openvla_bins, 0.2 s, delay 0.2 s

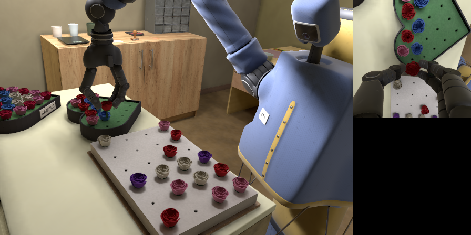R -217 -50 853, -6 89 45, 79 -23 56, 28, tips 0 -25 176, 15 25 178, -15 25 178. Base. Camera 1256, 8 -89 -44

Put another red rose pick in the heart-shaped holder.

128 137 132 128 128 128 22 128 128 128 128 128 128 128 128 128 128 128 128
